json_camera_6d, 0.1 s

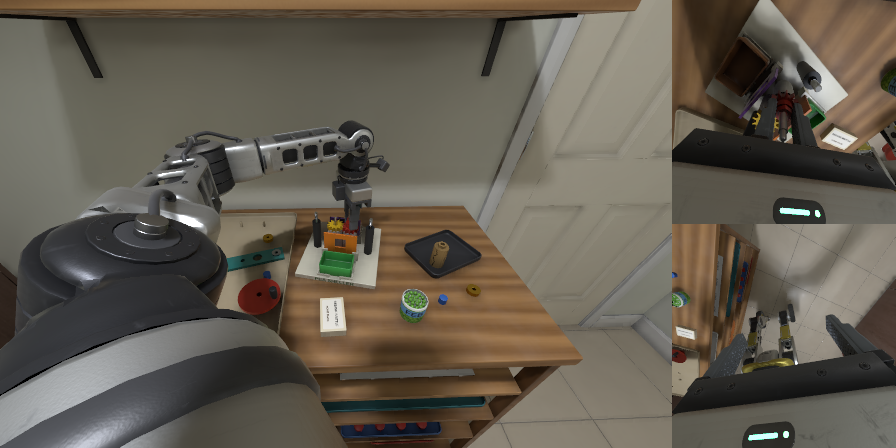R 365 128 47, 0 80 60, 60 48 -64, 110. L 38 -6 644, 0 80 60, 31 57 -76, 21. Base. Head 53 37. Camera 495, 0 -80 -60
{"right": {"position": [0.365, 0.128, 0.047], "rotation": [0.802, -0.360, 0.477, 0.598, 0.483, -0.640], "gripper": 0.110}, "left": {"position": [0.038, -0.006, 0.644], "rotation": [0.949, -0.190, 0.251, 0.315, 0.571, -0.758], "gripper": 0.021}, "base": [0.000, 0.000, 0.000], "head": [0.930, 0.647]}

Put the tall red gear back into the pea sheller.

{"right": {"position": [0.365, 0.128, 0.047], "rotation": [0.802, -0.361, 0.477, 0.598, 0.483, -0.640], "gripper": 0.110}, "left": {"position": [0.038, -0.006, 0.644], "rotation": [0.949, -0.191, 0.251, 0.315, 0.570, -0.759], "gripper": 0.032}, "base": [0.000, 0.000, 0.000], "head": [0.928, 0.647]}
